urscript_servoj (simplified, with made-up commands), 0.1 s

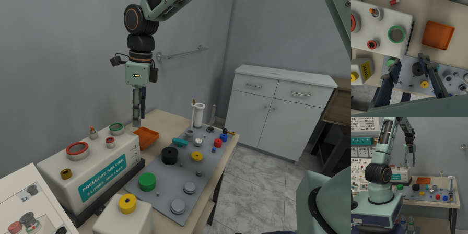R joints 15 30 10 91 -3 55 -33, 577 -54 961, 9 4 -100, 47 -88 1, 50. Torso joints 313. Base. Camera 224 315 1232, 44 -76 -47, -86 -51 3
servoj([0.2551, 0.5177, 0.1794, 1.5820, -0.0483, 0.9659, -0.5718])
rq_move(162)
set_torso([0.313])
set_base([0.000, 0.000, 0.0000])

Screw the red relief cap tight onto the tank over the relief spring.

servoj([0.3682, 0.4777, 0.1975, 1.6907, -0.0550, 0.9304, -0.7891])
